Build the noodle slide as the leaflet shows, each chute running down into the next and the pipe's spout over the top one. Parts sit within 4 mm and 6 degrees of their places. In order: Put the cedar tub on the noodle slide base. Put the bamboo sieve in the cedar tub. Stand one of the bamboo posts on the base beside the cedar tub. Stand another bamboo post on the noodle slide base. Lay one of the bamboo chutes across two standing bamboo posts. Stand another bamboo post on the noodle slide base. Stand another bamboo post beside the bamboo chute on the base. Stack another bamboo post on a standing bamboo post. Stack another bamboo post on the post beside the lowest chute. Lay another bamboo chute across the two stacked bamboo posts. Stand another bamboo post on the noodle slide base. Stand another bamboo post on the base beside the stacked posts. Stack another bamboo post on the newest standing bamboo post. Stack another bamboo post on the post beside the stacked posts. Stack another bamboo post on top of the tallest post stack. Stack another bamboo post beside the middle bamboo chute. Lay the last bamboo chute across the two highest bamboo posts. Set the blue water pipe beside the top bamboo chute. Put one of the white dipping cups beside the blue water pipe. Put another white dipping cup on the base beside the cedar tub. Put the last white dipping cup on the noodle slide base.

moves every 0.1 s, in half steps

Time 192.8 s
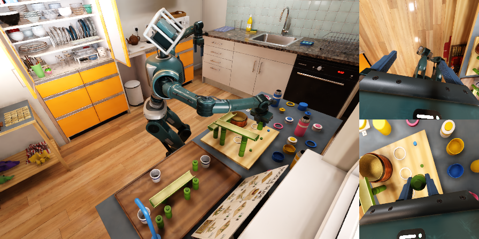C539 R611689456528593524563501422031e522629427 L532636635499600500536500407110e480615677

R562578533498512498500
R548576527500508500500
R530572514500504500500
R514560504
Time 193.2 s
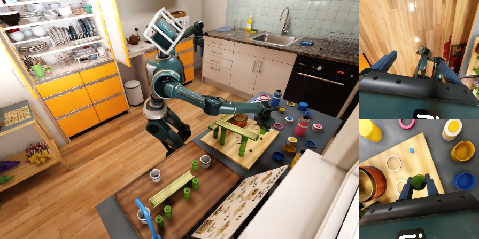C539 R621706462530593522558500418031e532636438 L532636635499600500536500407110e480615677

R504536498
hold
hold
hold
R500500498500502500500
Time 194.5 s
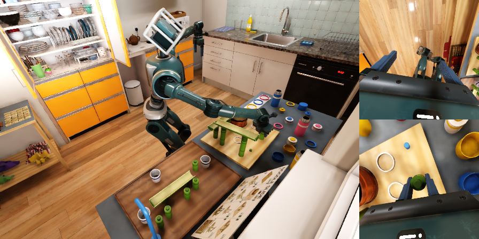C539 R621716462531593522557500418031e533642441 L532636635499600500536500407110e480615677

R500510500
R500506500
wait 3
R500502498500500500512
hold
hold
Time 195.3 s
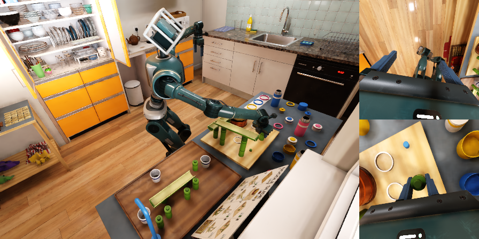C539 R621717462531593522557500418031e533643441 L532636635499600500536500407110e480615677

hold
hold
hold
hold
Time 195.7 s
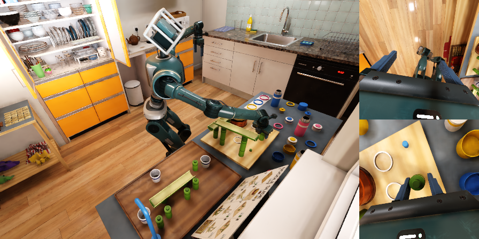C539 R621718461531593521557500418043e533643441 L532636635499600500536500407110e480615677

hold
R500496502
R500476502
R500450500
R498424500500498500500
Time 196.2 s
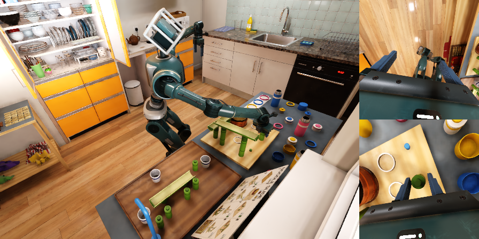C539 R621713461531593521557500418043e532640440 L532636635499600500536500407110e480615677

R492410498500496500500
R476412490500488500500
R456426481498478502504
R438442475498468502500
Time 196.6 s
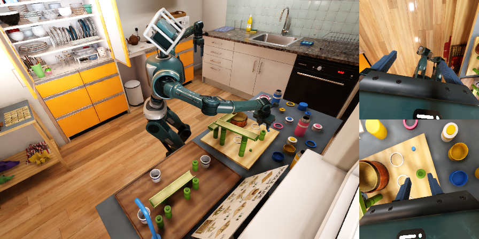C539 R616695459529593523564500423043e527632433 L532636635499600500536500407110e480615677

R428450473498462502500
R424454469498460502500
R424454469498460504500e448478461 Le500500500
R424452469498462504500
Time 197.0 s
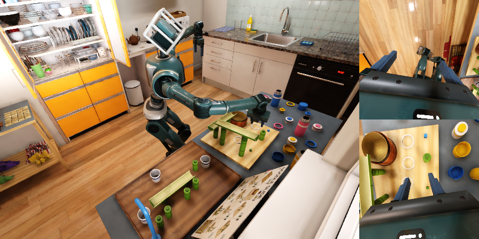C539 R601685453520594528582500443047e516628423 L532636635499600500536500407110e480615677

R424454469498462502500
R424456469496460502500
R426460467496460502500
R426470469498462502500
